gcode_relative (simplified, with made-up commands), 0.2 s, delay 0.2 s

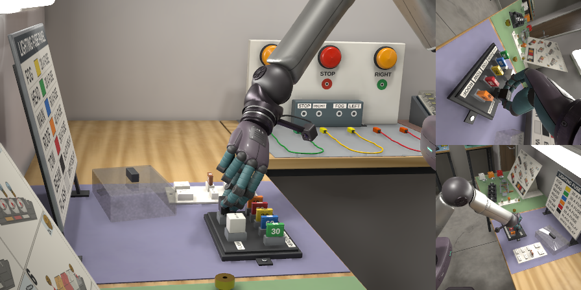R 525 340 903, 47 17 -86, -28 96 3, 20, tips 12 29 123, 23 63 125, 6 65 125, -10 42 56, -22 42 51. Camera 407 1306 1231, 14 -96 -23, -99 -15 3

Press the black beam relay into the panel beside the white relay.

G91 G1 X-2.3 Y6.6 Z-1.4 A-4.3 B-1.3 C0.3 S4.6
